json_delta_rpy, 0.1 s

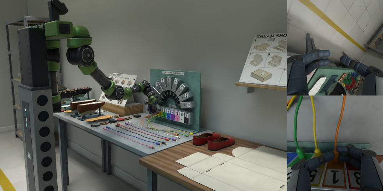R 723 -157 71, 13 -6 -99, -10 99 -7, 3, tips 0 -9 125, 12 10 131, -12 12 131. L 142 703 141, -13 45 -88, -45 76 46, 23, tips 0 20 130, 12 -19 130, -12 -19 130. Base. Camera -634 -1623 564, 64 75 -17, 76 -65 -1

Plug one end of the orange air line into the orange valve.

{"right": {"position": {"x": -0.5, "y": 0.5, "z": 0.5}, "grip": 0.09, "thumb": {"thumb_x": 0.0, "thumb_y": -9.6, "thumb_z": 5.0}, "index": {"index_x": 0.0, "index_y": 8.6, "index_z": 3.5}, "middle": {"middle_x": 0.0, "middle_y": 8.5, "middle_z": 3.5}}}
